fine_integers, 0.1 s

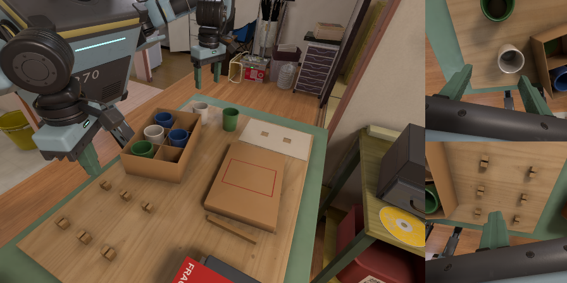R 470 -281 162, 1 0 -100, 50 -87 0, 0. L 436 184 164, -1 0 -100, -26 -97 0, 74. Base. Camera 810 -405 477, -39 66 -64, 85 53 4
46990,-28089,16237,30332,8082,94,0,43610,18433,16385,31131,-4121,-197,7378,0,0,0

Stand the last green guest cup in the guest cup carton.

46994,-28037,16261,30326,8089,101,0,43600,18474,16376,31125,-4118,-193,7378,-198,1811,-911
